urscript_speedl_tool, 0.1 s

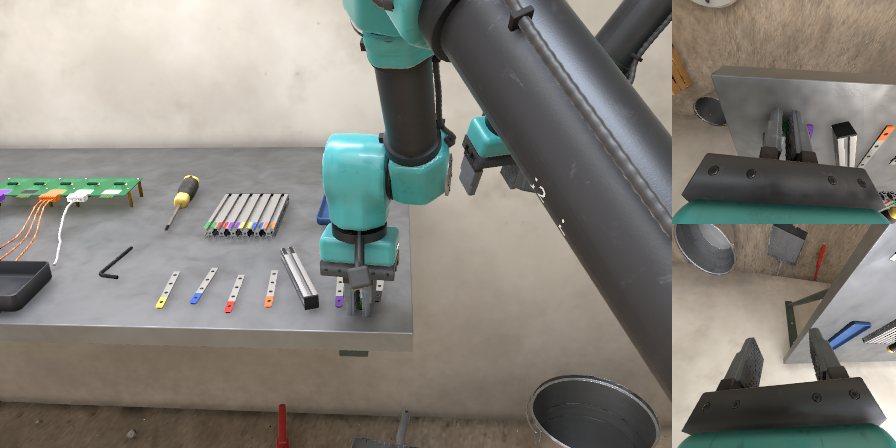R 216 341 870, -12 91 41, -96 0 -28, 58. L 17 450 712, 0 100 0, -98 0 22, 9. Camera 463, -2 42 91, 100 4 0

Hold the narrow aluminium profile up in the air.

speedl(in_tool([0.000, 0.000, 0.000, 0.00, 0.00, 0.00]), a=5) # right
rq_move(98) # right
speedl(in_tool([0.000, 0.000, -0.040, 0.00, 0.00, 0.00]), a=5) # left
rq_move(255) # left
